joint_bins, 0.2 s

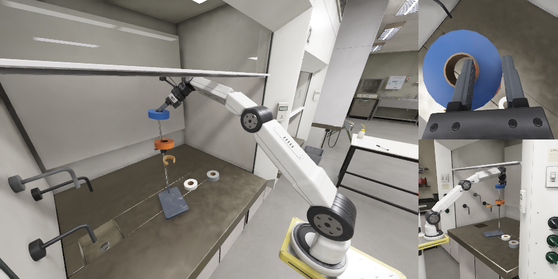R joints 6 45 33 39 67 129, 792 42 1353, 60 52 -61, 66 -75 0, 30. Camera 171 410 1483, 61 -69 -39, -75 -66 0

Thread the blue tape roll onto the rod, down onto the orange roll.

127 132 123 123 132 132 0
